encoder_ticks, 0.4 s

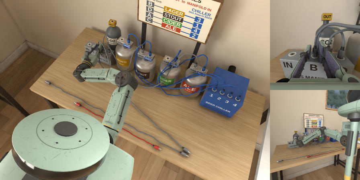R joints -4 103 -116 98 10 -90 -64, 822 411 908, 99 12 2, 12 -99 0, 23. Torso joints 573. Base. Camera 65 -249 1950, 47 23 -85, 46 -89 1
2004,3221,734,3158,2157,1026,1324,23,573,0,0,2048

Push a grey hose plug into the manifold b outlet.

2024,3228,738,3194,2149,1034,1334,28,574,0,0,2048
